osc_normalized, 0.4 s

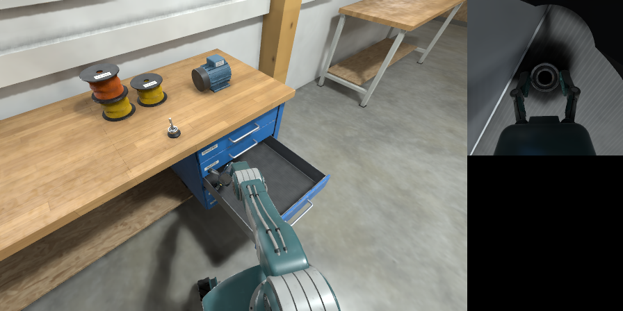R 671 16 13, 26 39 -89, 82 -57 -1, 41. Base. Camera 17 130 1028, 63 -21 -75, -31 -95 0

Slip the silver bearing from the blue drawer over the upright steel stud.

[-0.091, -0.127, 0.293, 0.000, 0.000, 0.000, 0.10, 0.000, 0.000, 0.000]
